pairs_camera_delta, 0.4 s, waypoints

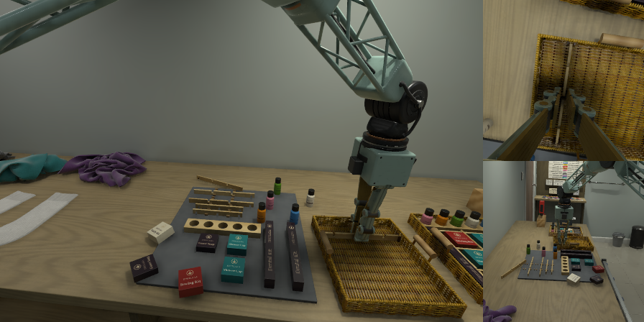R 314 184 635, -2 92 39, -3 39 -92, 13. Base. Camera 442, 2 -92 -39

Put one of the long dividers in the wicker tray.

position x=-26 y=-61 z=-14 rotation rx=+0.1 ry=+0.5 rz=+0.1 grip=+3
